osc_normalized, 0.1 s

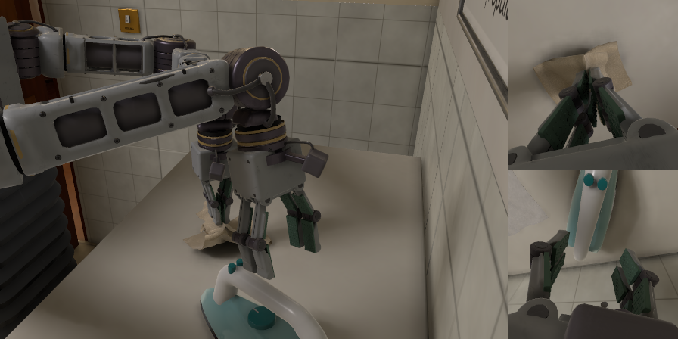R 761 -135 198, 22 -14 -97, 55 84 1, 72. L 579 107 81, 0 0 -100, -78 -63 0, 4. Camera 872 -640 584, -25 85 -46, 96 28 0

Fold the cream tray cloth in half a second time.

[-0.062, 0.039, -0.004, 0.054, -0.016, -0.097, -0.52, -0.009, -0.002, -0.002, -0.013, 0.017, 0.014, 0.90]
